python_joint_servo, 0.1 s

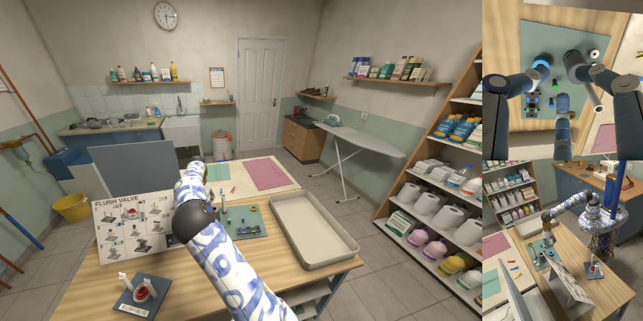R joints -42 53 -52 67 41 71 20, 639 162 1029, 12 1 -99, 89 -44 10, 34, tips 0 -25 147, 22 13 147, -21 13 147. Torso joints 575. Base. Camera 27 128 1624, 83 -22 -51, -25 -97 0
arm.servo_j([-0.736, 0.916, -0.901, 1.175, 0.716, 1.232, 0.351])
arm.gripper.move(0.034)
arm.move_thumb(0.000, -0.025, 0.147)
arm.move_index(0.022, 0.013, 0.147)
arm.move_middle(-0.021, 0.013, 0.147)
torso.move(0.575)
base.move(0.000, 0.000, 0.000)

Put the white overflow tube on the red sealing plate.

arm.servo_j([-0.599, 0.956, -0.872, 1.062, 0.732, 1.244, 0.298])
arm.move_thumb(0.000, -0.024, 0.146)
arm.move_middle(-0.022, 0.013, 0.147)
